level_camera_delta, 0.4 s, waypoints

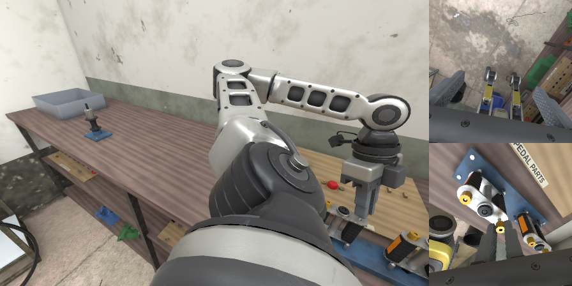R 322 314 241, 12 96 -25, 90 0 43, 14. L -426 100 -84, 0 100 0, 27 0 96, 110. Base. Head -74 32. Camera 457, 0 52 85, 100 0 0

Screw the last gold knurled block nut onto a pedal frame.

R499510500500500500494 L500500500 B500500500 E501500
